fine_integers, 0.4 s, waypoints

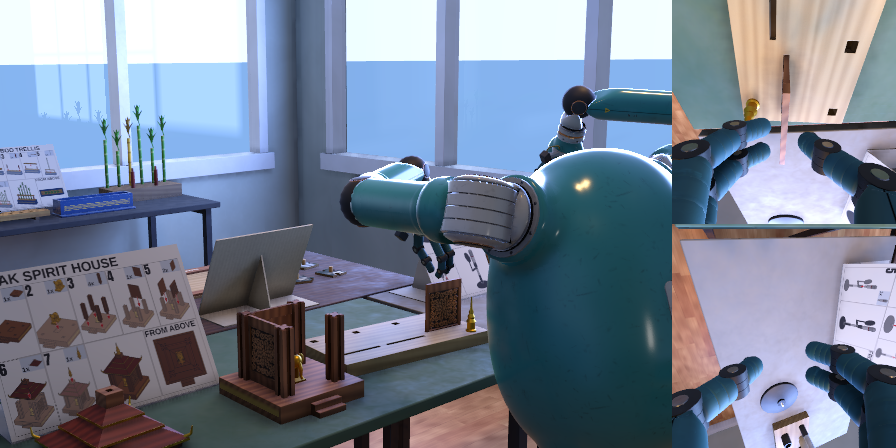R 393 -413 325, 34 -16 -93, 94 4 34, 35, tips 0 -26 146, 12 26 146, -12 25 146. L 502 -136 175, -2 -31 -95, 100 -8 0, 22, tips 0 20 146, 12 -19 146, -12 -19 147. Camera -867 1232 638, 77 -61 -18, -62 -78 -1
39282,-41288,32530,19449,19756,1850,3464,0,-2621,14555,1152,2562,14638,-1151,2544,14636,50223,-13606,17471,21334,19760,-3321,2190,0,2025,14577,1152,-1879,14642,-1152,-1871,14697

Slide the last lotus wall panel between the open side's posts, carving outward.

39275,-41300,32514,19451,19758,1851,3471,0,-2714,14552,1152,2660,14632,-1151,2490,14630,50188,-13559,14676,21182,19777,-3355,2182,0,1984,14574,1152,-1874,14636,-1151,-1726,14695
